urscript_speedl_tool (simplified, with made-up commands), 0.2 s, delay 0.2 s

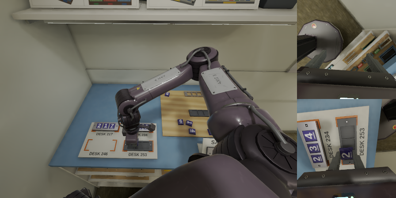R -70 584 267, 1 100 0, -2 0 -100, 32. L -206 614 5, -12 99 0, -62 -7 78, 110. Base. Head -34 46. Camera 644, 0 72 69, 100 0 0

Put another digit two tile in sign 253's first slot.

right: speedl(in_tool([-0.010, 0.001, 0.003, 0.00, 0.00, 0.00]), a=5)
right: rq_move(255)
left: speedl(in_tool([0.000, 0.000, 0.000, 0.00, 0.00, 0.00]), a=5)
left: rq_move(0)
set_base([0.000, 0.000, 0.00])
set_head([0.00, 0.00])
